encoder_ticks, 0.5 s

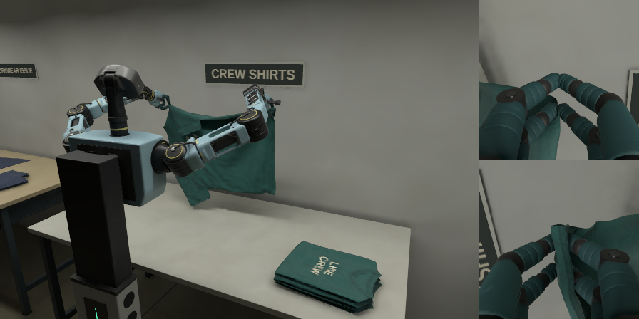R joints 130 56 -113 84 76 -45 -143, 692 -341 602, 91 0 -42, -42 0 -91, 0, tips 18 -4 132, 19 9 132, -19 8 132, -19 -6 131. L joints 111 48 -88 84 -119 57 33, 706 259 598, 90 -1 -43, 42 -19 89, 0, tips 19 4 131, 19 -4 133, -19 -7 133, -19 4 132. Torso joints 829. Base. Camera -874 -880 865, 87 39 -30, 40 -92 -2
3525,2682,760,3009,2911,1531,424,0,18,-4,132,19,9,132,-19,8,132,-19,-6,131,3306,2591,1052,3004,695,2702,2428,0,19,4,131,19,-4,133,-19,-7,133,-19,4,132,829,0,0,2048

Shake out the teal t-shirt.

3439,2601,755,2873,2832,1691,479,0,18,24,112,19,-32,101,-19,-32,101,-19,32,102,3243,2496,1057,2825,606,2543,2463,0,19,-22,113,19,36,99,-19,35,98,-19,-36,99,830,0,0,2048
